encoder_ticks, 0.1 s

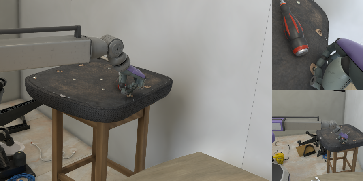R joints -54 88 297 2 -51 -6, 557 729 204, 3 -2 -100, 51 86 0, 0, tips 17 38 102, 20 57 102, 7 33 79, -8 30 72, -16 31 63. Torso joints 431. Camera 964 -713 783, -24 91 -35, 96 28 7
1433,3052,297,2067,1464,1975,0,17,38,102,20,57,102,7,33,79,-8,30,72,-16,31,63,431

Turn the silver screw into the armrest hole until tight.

1397,3047,293,1840,1431,2471,0,18,39,103,19,55,103,7,33,78,-8,29,69,-17,31,62,431
